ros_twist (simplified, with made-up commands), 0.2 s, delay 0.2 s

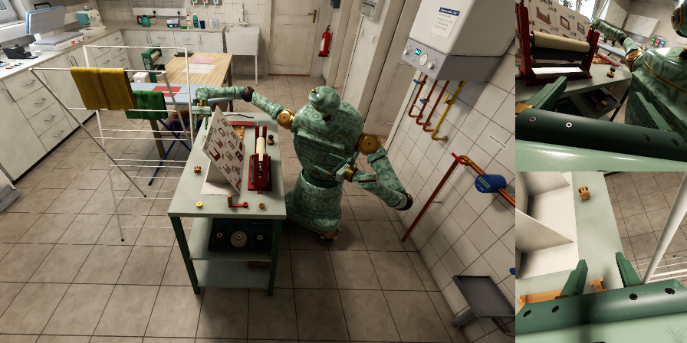R 487 -641 108, 60 37 -71, 54 -84 1, 48. L 437 103 146, -21 -98 -7, -98 20 9, 110. Base. Camera 1374 333 834, -65 -42 -64, -55 83 2

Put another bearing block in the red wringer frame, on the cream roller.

right_twist: {linear: {x: 0.035, y: 0.062, z: -0.009}, angular: {x: 0.14, y: -0.39, z: 0.00}}
right_gripper: {position: 0.054}
left_twist: {linear: {x: 0.000, y: 0.000, z: 0.000}, angular: {x: 0.00, y: 0.00, z: 0.00}}
left_gripper: {position: 0.110}
cmd_vel: {linear: {x: 0.000, y: 0.000}, angular: {z: 0.00}}
